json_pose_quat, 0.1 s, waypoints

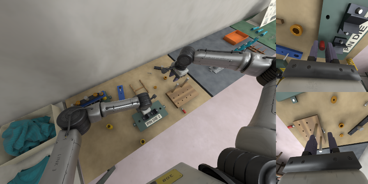R 463 -402 196, 0 0 -100, 100 5 0, 34. L 377 -134 58, 0 0 -100, -99 -11 0, 24. Base. Head -24 62. Camera 218 -26 700, 42 -19 -89, -41 -91 0
{"right": {"position": [0.463, -0.402, 0.196], "rotation": [0.001, -0.690, -0.724, -0.001], "gripper": 0.034}, "left": {"position": [0.377, -0.134, 0.058], "rotation": [0.001, -0.745, 0.667, 0.000], "gripper": 0.024}, "base": [0.000, 0.000, 0.000], "head": [-0.421, 1.090]}

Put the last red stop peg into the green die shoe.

{"right": {"position": [0.448, -0.402, 0.195], "rotation": [0.001, -0.663, -0.749, -0.001]}, "left": {"position": [0.377, -0.134, 0.079], "rotation": [0.000, -0.745, 0.667, 0.000]}, "base": [-0.001, 0.000, 0.000], "head": [-0.418, 1.090]}
